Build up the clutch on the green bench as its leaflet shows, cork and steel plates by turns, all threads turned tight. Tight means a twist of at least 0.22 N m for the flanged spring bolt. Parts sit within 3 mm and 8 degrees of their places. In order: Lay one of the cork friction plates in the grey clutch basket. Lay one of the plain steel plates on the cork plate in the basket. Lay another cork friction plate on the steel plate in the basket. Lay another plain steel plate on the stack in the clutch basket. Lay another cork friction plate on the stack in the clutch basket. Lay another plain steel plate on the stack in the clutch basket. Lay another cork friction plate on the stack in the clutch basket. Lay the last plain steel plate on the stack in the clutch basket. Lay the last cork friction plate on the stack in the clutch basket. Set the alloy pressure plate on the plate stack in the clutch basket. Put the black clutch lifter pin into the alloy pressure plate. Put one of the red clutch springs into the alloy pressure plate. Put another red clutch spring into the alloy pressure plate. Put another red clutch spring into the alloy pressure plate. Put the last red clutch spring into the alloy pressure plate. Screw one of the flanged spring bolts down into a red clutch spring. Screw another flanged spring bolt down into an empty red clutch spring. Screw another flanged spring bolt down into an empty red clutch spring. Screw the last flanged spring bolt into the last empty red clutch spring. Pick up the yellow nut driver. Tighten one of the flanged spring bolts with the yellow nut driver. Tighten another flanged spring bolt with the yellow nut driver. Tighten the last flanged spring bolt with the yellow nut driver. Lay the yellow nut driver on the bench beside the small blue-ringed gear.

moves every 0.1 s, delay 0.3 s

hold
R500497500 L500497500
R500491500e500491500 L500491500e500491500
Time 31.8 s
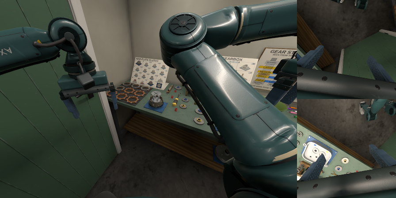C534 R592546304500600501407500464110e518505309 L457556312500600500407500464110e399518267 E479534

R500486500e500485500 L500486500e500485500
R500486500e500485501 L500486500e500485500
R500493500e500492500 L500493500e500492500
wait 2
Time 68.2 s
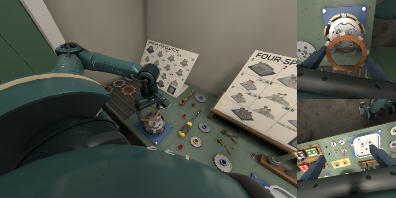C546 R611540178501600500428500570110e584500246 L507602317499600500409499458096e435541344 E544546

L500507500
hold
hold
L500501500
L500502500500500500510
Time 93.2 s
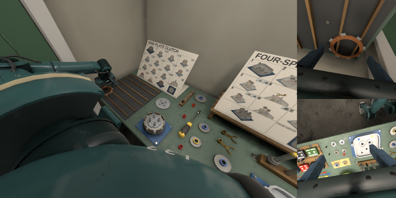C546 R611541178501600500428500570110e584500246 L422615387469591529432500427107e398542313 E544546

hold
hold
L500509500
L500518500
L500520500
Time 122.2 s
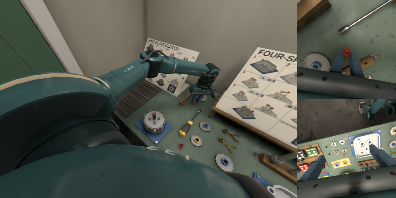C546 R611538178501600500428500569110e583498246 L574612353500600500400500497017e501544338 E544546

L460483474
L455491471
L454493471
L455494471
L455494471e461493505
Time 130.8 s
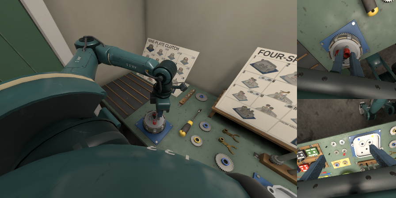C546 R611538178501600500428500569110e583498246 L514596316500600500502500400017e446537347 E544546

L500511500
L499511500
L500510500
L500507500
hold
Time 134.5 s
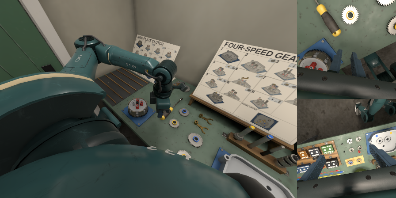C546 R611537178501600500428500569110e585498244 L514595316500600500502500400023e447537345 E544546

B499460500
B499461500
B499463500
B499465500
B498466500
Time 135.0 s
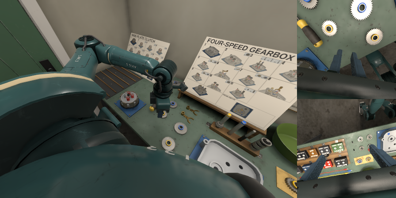C546 R611538178501600500428500569110e583498246 L514595316500600500502500400023e446537347 E544546

B498468500
B499471500
B499474500
B499477500
B499480500
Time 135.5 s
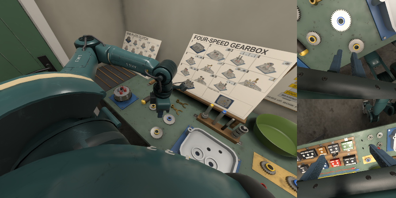C546 R611538178501600500428500569110e583498246 L514595316500600500502500400023e446537347 E544546

B500483500
B500486500
B500490500
B500494500
hold
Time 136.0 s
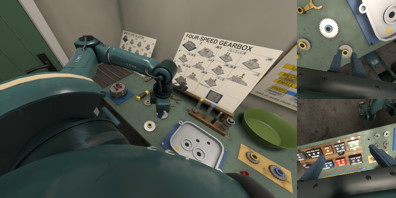C546 R611538178501600500428500569110e583498246 L514595316500600500502500400023e446536347 E544546

hold
hold
hold
hold
L514500491500500500508
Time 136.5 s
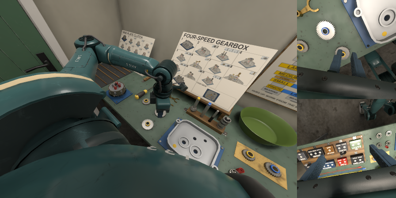C546 R611537178501600500428500569110e583498246 L514595316500600500502500400023e446536347 E544546

L528501482
L539501475
L544501473
L546501471e562498497
L546501471
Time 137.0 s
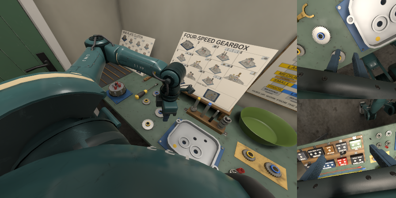C546 R611538178501600500428500569110e583498246 L526596308500600500502500400031e460537349 E544546

L545500471
L545500471
L545501471
L546501471
L546501471
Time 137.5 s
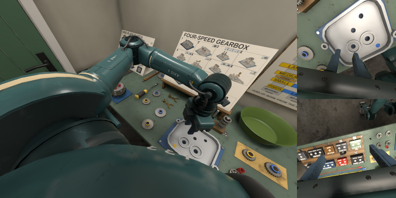C546 R611537178501600500428500569110e583498246 L547595294499600500502500400031e492536343 E544546

L545501471
L545501471
L546501472
L546503472
L544508473
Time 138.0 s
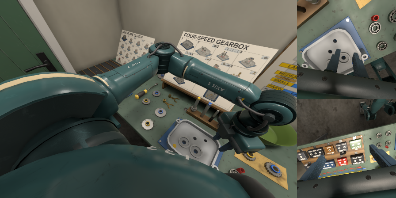C546 R611537178501600500428500569110e583498246 L571596279499600500502500400031e516538328 E544546

L536522477
L528534483
L516536492
L506530498
L501518501
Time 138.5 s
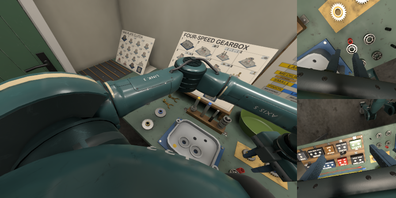C546 R611537178501600500428500569110e583498246 L592604265499600500502500400031e531543308 E544546

L500507501
hold
hold
hold
hold
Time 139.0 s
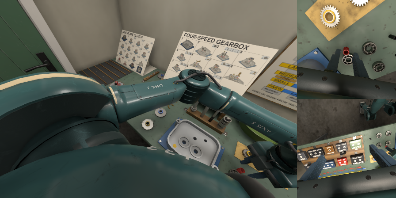C546 R611537178501600500428500569110e583498246 L593613265500600500502500400031e532547306 E544546

L500500501
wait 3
L498507499500500500497
L496513499500500500497
L497515499
L499511500
L500506499
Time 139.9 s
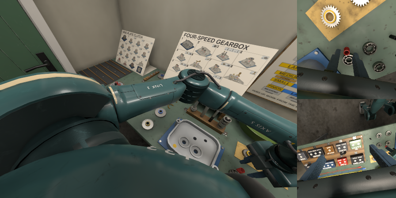C546 R611537178501600500428500569110e583498246 L592615265500600500502500400028e531549306 E544546

L500502499
hold
L500500500500500500484
hold
hold
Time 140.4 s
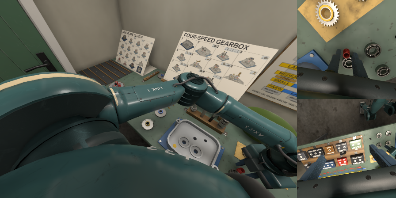C546 R611537178501600500428500569110e583498246 L592618265500600500502500400028e531550306 E544546

hold
L500497500500500500492
L500483501
L498467502
L489459509
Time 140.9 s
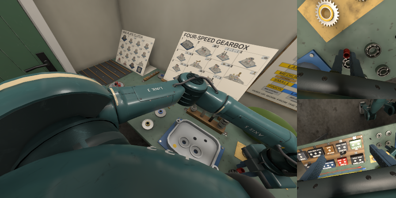C546 R611537178501600500428500569110e583498246 L592618265500600500502500400017e531550306 E544546

L479461516
L467474525
L459489531
L455497534
L455498534
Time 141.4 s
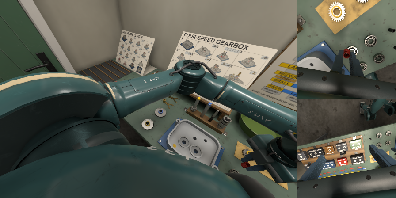C546 R611537178501600500428500569110e583498246 L584601271501600500502500400017e526540317 E544546

L455498534
L455498534
L454498534
L455498534
L455499534e447496521
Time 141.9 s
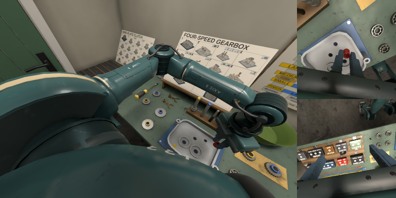C546 R611537178501600500428500569110e583498246 L561599289501600500502500400017e504538337 E544546

L455499534e444494517
L455498534
L455498534
L455497534
L455498533
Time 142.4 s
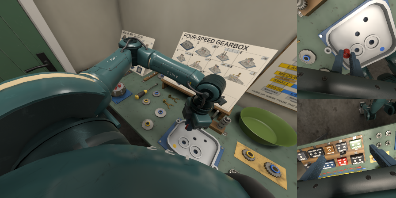C546 R611538178501600500428500569110e583498246 L539598305501600500502500400017e475537348 E544546

L455498533
L456498534
L456497534
L455497534
L455498534
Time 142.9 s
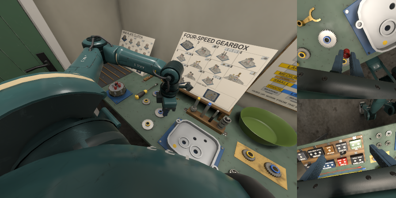C546 R611538178501600500428500569110e583498246 L516597322500600500502500400017e442537346 E544546

L455498534
L456497533
L456497533
L455498534
L455498534
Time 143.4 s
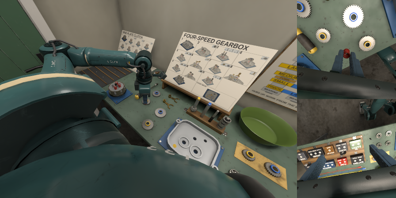C546 R611538178501600500428500569110e583498246 L492596340500600500502500400017e415538332 E544546

L455497534e480503478
Re500502499 L456497534e485505482
L456498534
L456500534
L455502533
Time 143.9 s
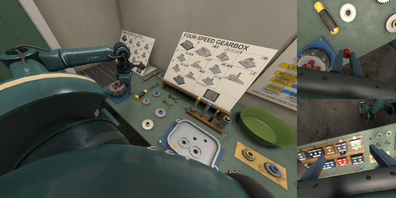C546 R611537178501600500428500569110e583498246 L466593360500600500502500400017e403538320 E544546

L457504532500499501500
L464504528
L473503521
Re501500500 L486501511e500503500
L495500504
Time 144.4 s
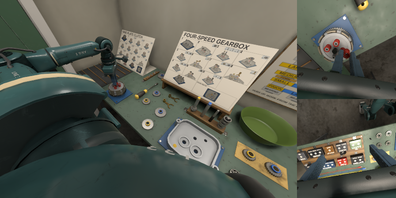C546 R611537178501600500428500569110e583498246 L445594375500600499503499400017e400538316 E544546

hold
hold
hold
hold
L502504501
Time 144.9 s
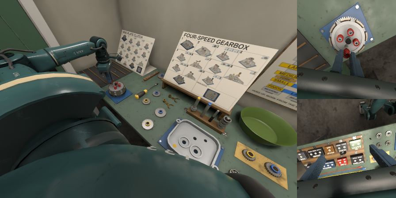C546 R611537178501600500428500569110e584498246 L440595379500600500503500400017e400539316 E544546

L504509501
L503512501
L501512500
L500512500
L500511500
hold
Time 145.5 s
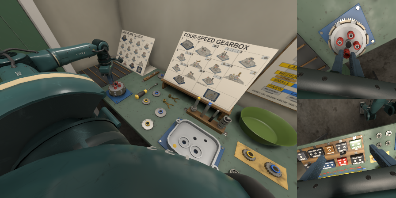C546 R611537178501600500428500569110e584498246 L441600380500600500503500400017e401539317 E544546

L500502500
hold
hold
L500500500500500500510
L500500500500500500506
hold
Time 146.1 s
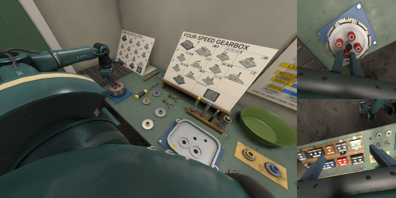C546 R611537178501600500428500569110e584498246 L441602380500600500503500400017e401539317 E544546

hold
L500496500
L500488500
L500483500
L500483500
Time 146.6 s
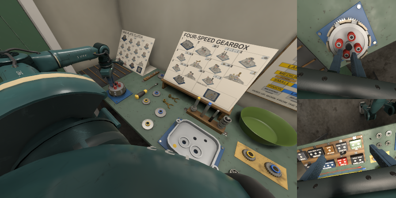C546 R611537178501600500428500569110e584498246 L441602380500600500503500400023e401539317 E544546

L500488500
L500494500
hold
hold
hold
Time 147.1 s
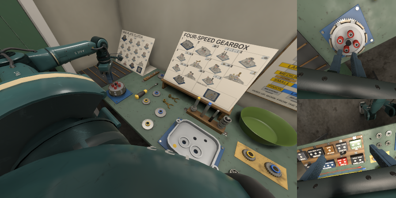C546 R611537178501600500428500569110e583498246 L441595380500600500503500400023e400539317 E544546

B500503498
B500509495
B500515492
B501521489
B501526486
B501530484
B501533482
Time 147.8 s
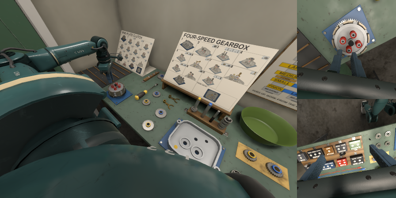C546 R611537178501600500428500569110e583498246 L441595380500600500503500400023e400539318 E544546

B501535481
B501537480
B501537480
B501535481
B501532483
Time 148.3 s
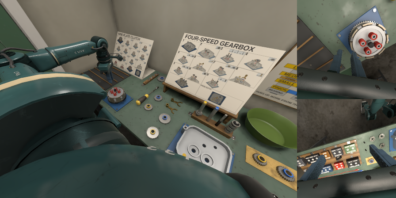C546 R611537178501600500428500569110e582498246 L441595380500600500503500400023e400539319 E544546

B501529484
B501525486
B500520489
B500514493
B500507496
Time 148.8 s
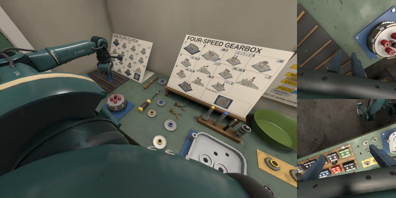C546 R611537178501600500428500569110e584498246 L441595380500600499503500400023e401539317 E544546

hold
hold
hold
hold
hold
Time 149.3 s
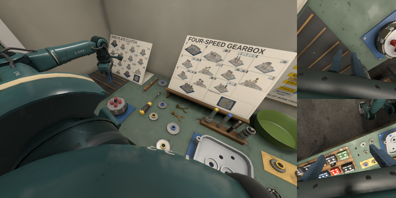C546 R611537178501600500428500569110e583498246 L441595380500600500503500400023e400539317 E544546

hold
L513496502500508500500
L527493505500516500500
L541498508500524500500
L549506509500529500500
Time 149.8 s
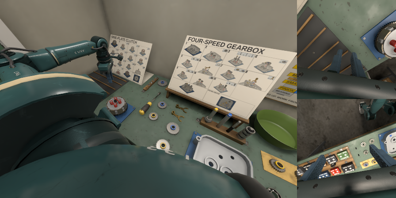C546 R611537178501600500428500569110e583498246 L441595380500600500502500400023e401539318 E544546

L554510509500532500500
L554510509500532500500
L554510510500532500500
L554511510500532499500
L553513512500531499500
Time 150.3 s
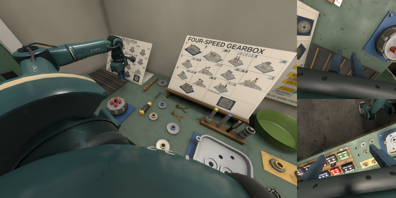C546 R611537178501600500428500569110e584498246 L465596384499600500455500411023e415538332 E544546

L551515515500528499500e544501523
L545521521500522500500
L537526527501516500500
L524527526500509500500
L514522522
